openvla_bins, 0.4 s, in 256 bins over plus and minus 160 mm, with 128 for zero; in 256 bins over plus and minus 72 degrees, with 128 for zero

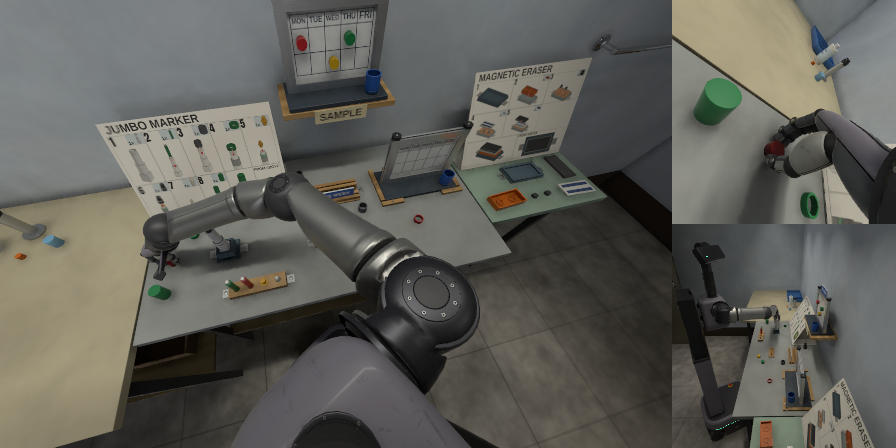R -464 104 627, 0 52 86, -99 -11 6, 19, tips 13 23 105, 20 54 106, 5 55 105, -9 34 53. Base. Head -43 59. Camera 1409, 0 -52 -86

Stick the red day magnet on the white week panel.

128 122 118 129 128 127 13 128 128 128 128 128 128 128 128 128 128 128 128 128 128 128 128 128
